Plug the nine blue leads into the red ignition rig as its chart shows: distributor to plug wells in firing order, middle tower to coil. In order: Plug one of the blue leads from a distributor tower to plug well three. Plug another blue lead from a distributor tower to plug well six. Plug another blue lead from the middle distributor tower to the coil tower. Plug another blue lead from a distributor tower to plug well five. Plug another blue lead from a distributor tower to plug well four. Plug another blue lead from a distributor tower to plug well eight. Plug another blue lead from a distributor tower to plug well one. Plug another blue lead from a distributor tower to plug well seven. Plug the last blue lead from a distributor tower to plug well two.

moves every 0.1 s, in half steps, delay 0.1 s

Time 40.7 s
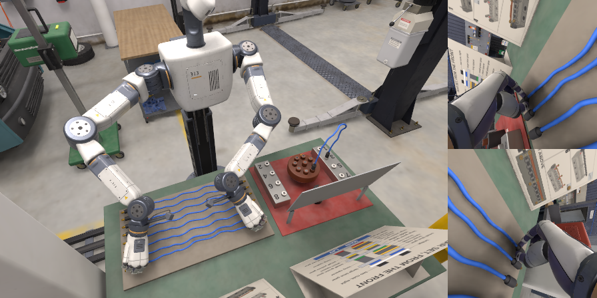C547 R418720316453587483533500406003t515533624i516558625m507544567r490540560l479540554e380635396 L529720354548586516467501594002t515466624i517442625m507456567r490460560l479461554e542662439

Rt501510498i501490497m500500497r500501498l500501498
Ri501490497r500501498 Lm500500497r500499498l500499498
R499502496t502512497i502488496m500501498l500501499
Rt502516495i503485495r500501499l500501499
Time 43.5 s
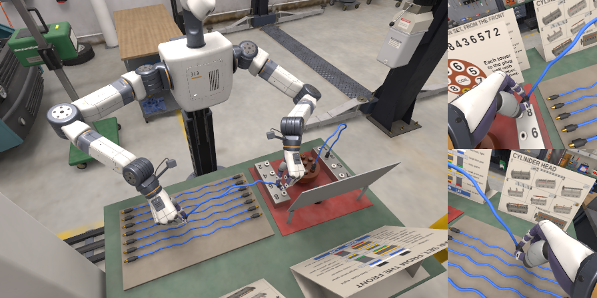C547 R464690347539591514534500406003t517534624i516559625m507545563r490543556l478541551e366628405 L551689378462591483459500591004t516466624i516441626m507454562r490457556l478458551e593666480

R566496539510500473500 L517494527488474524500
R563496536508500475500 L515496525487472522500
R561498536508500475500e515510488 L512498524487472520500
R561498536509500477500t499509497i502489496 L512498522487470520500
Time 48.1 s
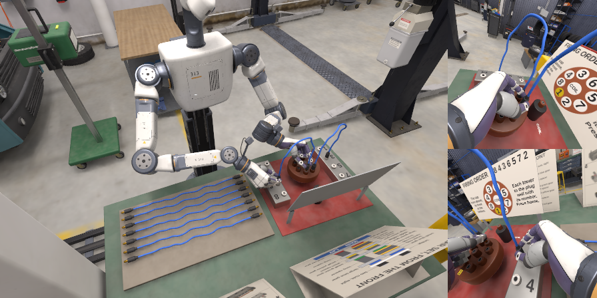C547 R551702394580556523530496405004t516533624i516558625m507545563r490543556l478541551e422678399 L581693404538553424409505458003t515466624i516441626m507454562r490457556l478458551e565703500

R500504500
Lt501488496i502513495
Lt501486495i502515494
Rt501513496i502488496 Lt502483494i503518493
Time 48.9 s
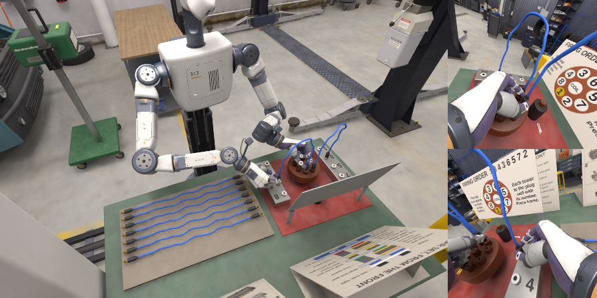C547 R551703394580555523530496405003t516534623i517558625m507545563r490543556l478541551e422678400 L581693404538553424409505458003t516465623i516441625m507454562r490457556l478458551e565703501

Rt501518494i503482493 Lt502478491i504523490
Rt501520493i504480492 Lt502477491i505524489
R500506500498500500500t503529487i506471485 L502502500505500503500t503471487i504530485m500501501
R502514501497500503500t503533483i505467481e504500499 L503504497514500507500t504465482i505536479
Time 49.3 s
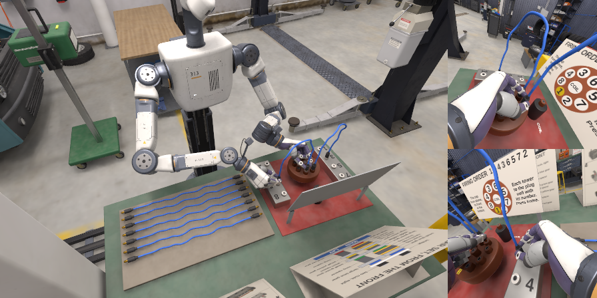C547 R551703394580555523530496405002t517534624i518559625m507545563r490543556l478541551e422678400 L581693404538553424409505458002t516465623i517441625m507454562r490457556l478458551e565703501

R502522501495500503500t503535482i505465479e506502500 L503508495519500510500t505463480i508537478
R503528503t503536481i507464478e503508505 L500514494
R501528504500500502500t503535481i507463478e502512510 L499520494
R500530506 L497522495
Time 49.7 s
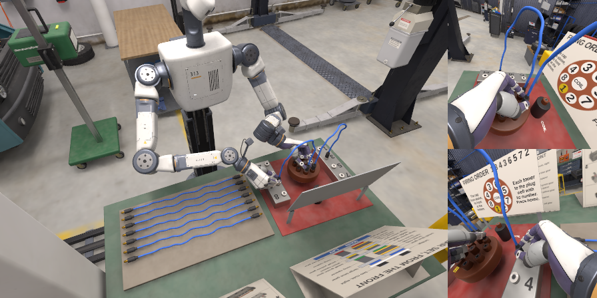C547 R551705394580556522530493405001t517536623i516559625m507545563r490543556l478541551e423679400 L581694404536561429409505458001t516464623i516441625m507455563r490457556l478458551e565702498

R501530506 L497526495
R503526505 L496530493503500503500
Rt502533483 L496530493
Rt503533482 L496524493t503465481i508539477
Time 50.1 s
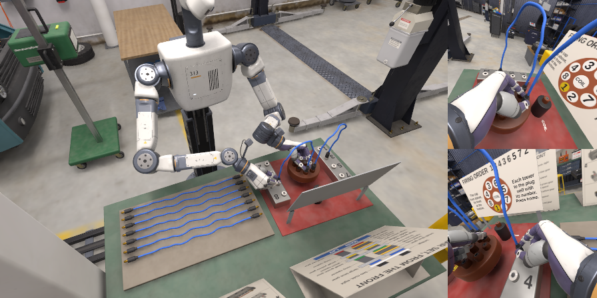C547 R551706395580556521530493405000t518537622i517560625m507545563r490543556l478541551e423680401 L581696404537560429410505457000t517463623i516440626m507455563r490457556l478458551e564703498

R503520503 Le502500501
R504514499 L498524492
R503506497 L499520494
R503500495 L501512496
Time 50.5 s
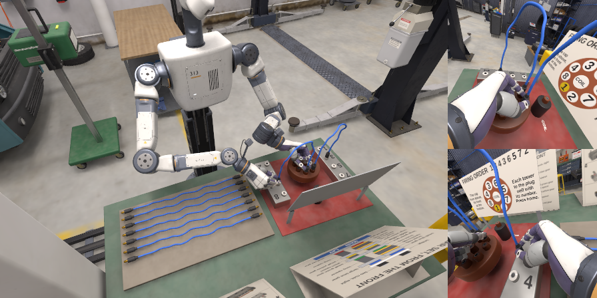C547 R551706395580557521530493405001t517537623i517560625m507545563r490543556l478541551e423680401 L581696404537560429410505457000t517462623i516440626m507455563r490457556l478458551e564703498

R503496495 L503504497
L504498499
Rt504532483i507464480 L504496499
hold
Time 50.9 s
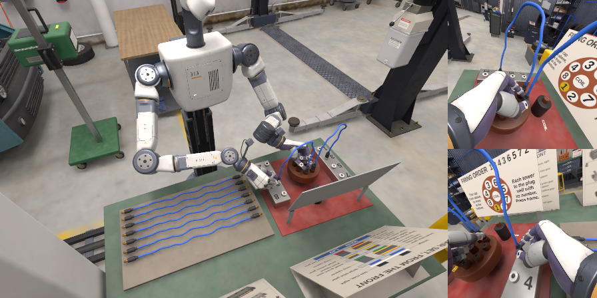C547 R551706394579557522530495405001t516536623i516559625m507545563r490543556l478541551e423679400 L581696404536562430409505458000t516463623i516440625m507455563r490457556l478458551e565703498

Rt505535481i508463478
hold
hold
Rt502521492i504478491 Lt503479491i504524490
Rt500502499i500498499 Lt500498499i500502499
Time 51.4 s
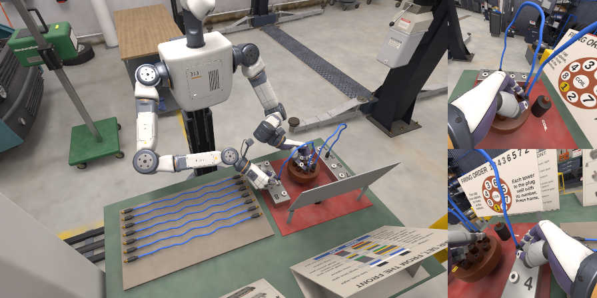C547 R551706394579557522530495405001t516535623i516558625m507545563r490543556l478541551e423679400 L581696404535562430409504458000t515463623i516440626m507455563r490457556l478458551e565702498

Rt500498500i500502500 Lt500502500i499498500
Rt500497500i499503500 Lt499503500i497496500
Li499497500
hold
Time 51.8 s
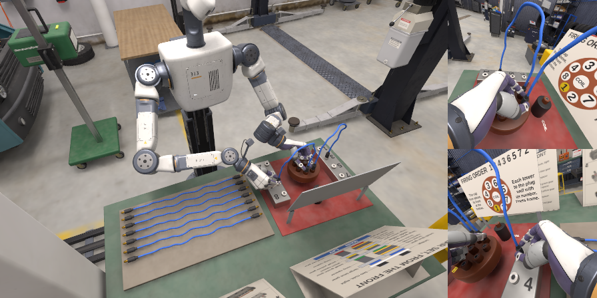C547 R551705394579557522530495405007t516531623i516561625m507545563r490543556l478541551e423679400 L581696403535562430409504458006t515467623i516437626m507455563r490457556l478458551e565702498

R494494500 L498494507t500501500i499499500
R482482494 L492480517
R466474490i500501500m500500502r500499502l500499501 L484474527e484510510
R454474489t500499501m500499505r500500504l500499503 L475480531500502500500t500501501m500502504r500501502l500501501e467520517
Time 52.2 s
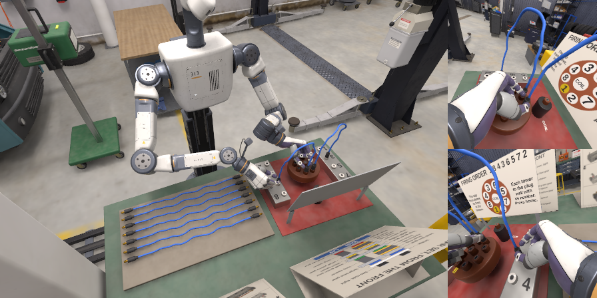C547 R549703393579557522530495405007t516531623i515562625m507545563r490543556l478541551e421678399 L580693406535562430409504458007t515468623i515436626m507455563r490457556l478458551e565702498

R442480484i500501500m500499504r500499503l501498506 L465492532500508500500t500502501m500501507r500502506l501502505e458526529
R430488477t499499501m499499507r500498506 L457502527498520500500m499501505r500502504l500502504e471524547
R427494473m499500504r500499504 L458510521499530502500i500501500m499500503r500502506l501502506
R431496474500500502500m500501504r500501503l500500502e433470497 L463512518499536502500m500500502r500501505
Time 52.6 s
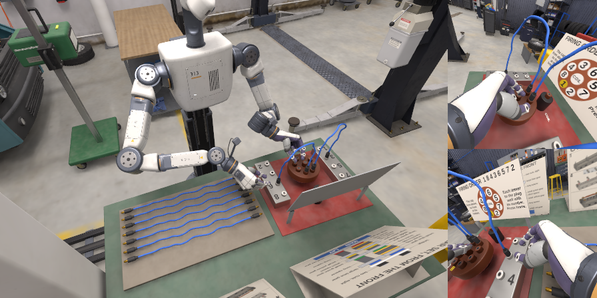C547 R536699389579557522530495405008t515530624i515563625m506543569r490541562l479539556e410673397 L573692411528561426406503467008t515469624i515436626m507457569r490459560l478460555e558707504

R441498478499500504500m500500502r500500502l500500502e443466496 L468510512500536502500m500500502r500501505l501501504
R449498478500500506500m500500502r500499503 L473508507503538503500m500500502r500500502
R451502477500498506500m500500502l500500502 L474506503505538505500m500500502r500500501l500500501
R450500476498498509500m500500502 L474506503507538502500m500500502
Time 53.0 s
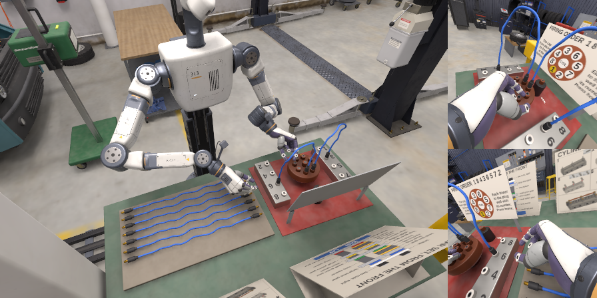C547 R524699384577560522530495405008t515530624i515563625m506543572r490540565l478539559e398667397 L565694413507563422400502493008t515470624i515436626m506457571r490460565l479461559e562706515

R448500476497500511500m500500502 L473506501509536502500m500500502
R451500477497500513500l501500500 L473506501511536501500m500500502e542474518
R451500477497500513500 L475504498513536501500m500499502e544472509
R453500477498500515500 L474504496514536498500e540472502
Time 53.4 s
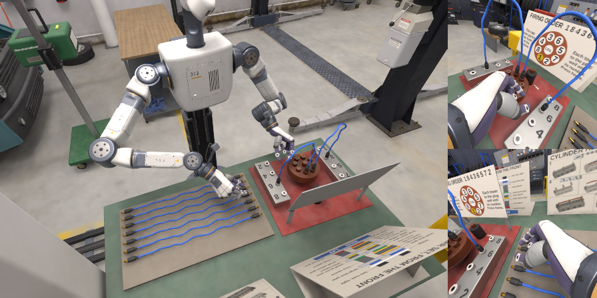C547 R514699380572566521531496405008t515530624i515563625m506543574r490540566l479539559e390661397 L559695414487568428402500518008t515470624i515436626m507457573r490460566l479461559e569702521

R453502477496500516500 L473504492515536496500
R452500475496500517500 L473504492517534494500
R452502475495500520500e477456498 L475504492517534494500
R453502477495500520500 L475504490517534494500
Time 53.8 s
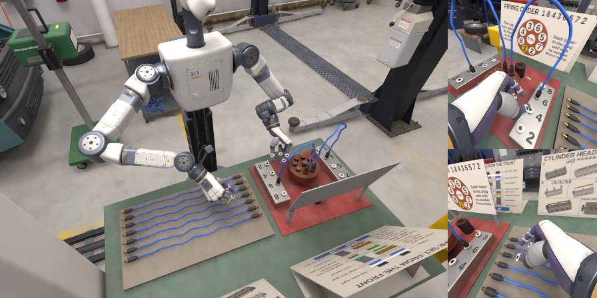C547 R503699375564574519531497405008t515530624i515563625m506543574r490540566l479539559e384653397 L553696413473576441409500541008t515470624i515437626m507457574r490460566l479461559e576697520

R453502477495500520500 L474504488516534492500
R452502475495500520500 L474504488516532490500
R454500475495500520500 L472504489515532488500
R452502473495500520500 L472504487514534488500
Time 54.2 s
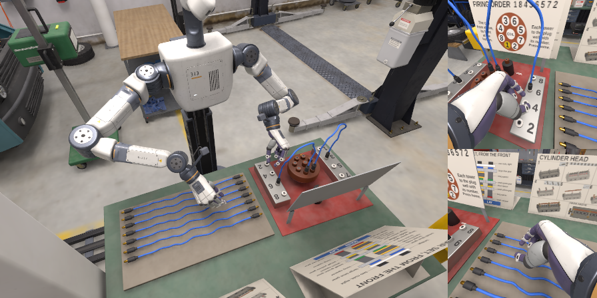C547 R493700370553583515532497405008t515530624i515563625m506543574r490540566l479539559e379646397 L547697411466584457421499561008t515470624i515437626m507457574r490460566l479461559e581693514

R454502475495500520500 L473504484514534488500
R452504473495500520500 L475504484513534486500
R452504475495500520500e485476506 L473504484511534485500
R449504472495500520500e487474505 L471504483510532483500
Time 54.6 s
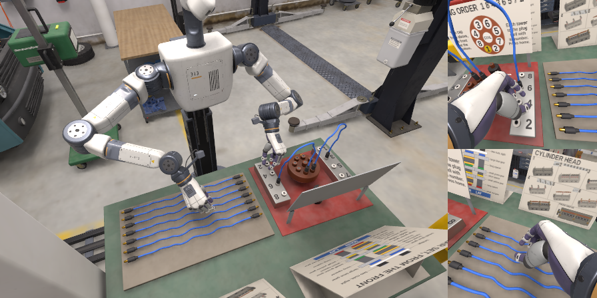C547 R483701364541590512532498405008t515530624i515563625m506543574r490540566l479539559e376641399 L542698409466590474438499578008t515470624i515437626m507457574r490460566l479461559e584690506

R449504472493498520500 L470504481510530483500
R446506468493498522500 L468504479512530481500
R440506466494500526500 L467506475511528477500
R434504461493500529500 L462506473511524472500
